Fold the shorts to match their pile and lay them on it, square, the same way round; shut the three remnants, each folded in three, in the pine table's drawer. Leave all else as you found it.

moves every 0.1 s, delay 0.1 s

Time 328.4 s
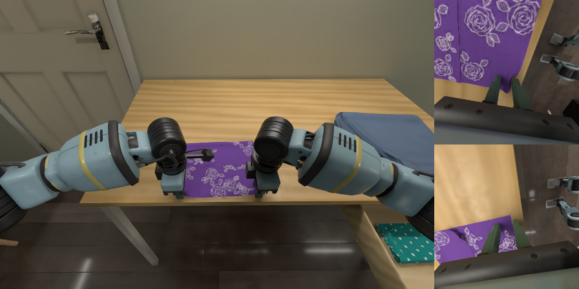C546 R529627326500600504504504400027e597578286 L475627325500600504503504400024e405574289 E500546

hold
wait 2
R500501501500500500500 L500501501500500500503
hold
hold
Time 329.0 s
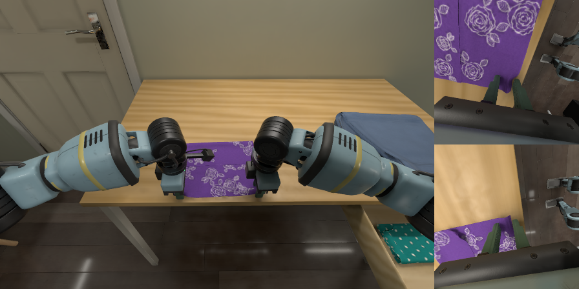C546 R529627326500600504504504400026e597578285 L475627325500600504503504400027e405574288 E500546

hold
hold
R500502500500500500496 L500502501500500500495
R500503500 L500503501
L500503500
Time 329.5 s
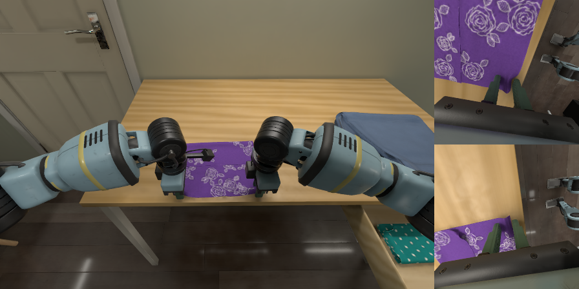C546 R529627326500600505504505400022e597578285 L475627325500600505503505400022e406574289 E500546

hold
hold
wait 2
R500503500501500500494 L500503500500500500495
hold
